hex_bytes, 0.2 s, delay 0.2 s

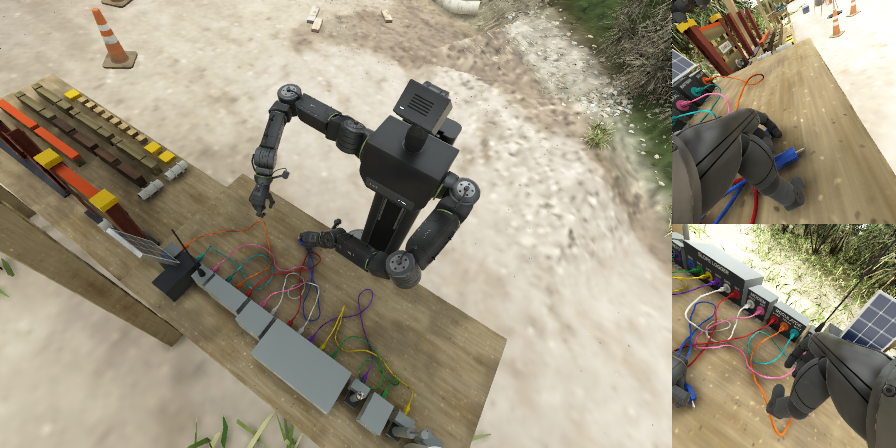R -164 1010 661, 23 97 -12, -49 0 -87, 15, tips 14 20 90, 14 59 92, 6 37 62, -8 34 55, -18 33 50. L 8 1176 639, 6 97 25, 98 -1 -21, 40, tips 12 -3 97, 13 -75 98, 6 -37 62, -9 -34 55, -19 -34 49. Base. Camera 1182, 8 85 52, 100 -9 0

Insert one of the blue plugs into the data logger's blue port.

800800800800800800CFA8008008008008008008008008008008008008008008007F581080080080080080F800800800800800800800800800800800800800800800800800800
